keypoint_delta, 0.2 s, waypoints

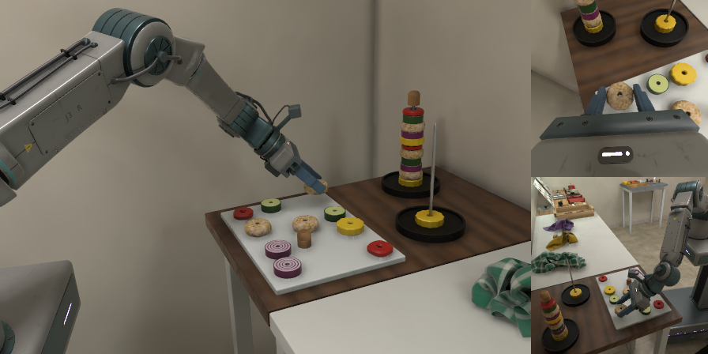R 84 435 1064, 71 71 3, 6 -1 -100, 49. Camera 494, -2 36 93, 100 6 0

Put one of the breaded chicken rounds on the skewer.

R514459479500499497501499506
